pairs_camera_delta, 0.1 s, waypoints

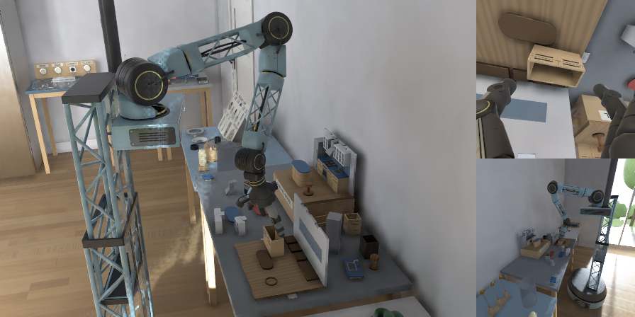R 123 235 1740, 29 83 48, -37 -36 86, 129, tips 0 -78 176, 30 124 157, 0 75 178, -30 125 157. Base. Camera 1046, -3 -92 -40

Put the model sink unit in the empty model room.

position x=+2 y=+26 z=+11 rotation rx=-0.2 ry=-0.8 rz=-0.2 thumb thumb_x=+0 thumb_y=+0 thumb_z=+0 index index_x=+0 index_y=+0 index_z=+1 middle middle_x=+0 middle_y=+1 middle_z=+0 ring ring_x=+0 ring_y=-1 ring_z=+0 | base forward=+0 left=+0 turn_left=+0.0
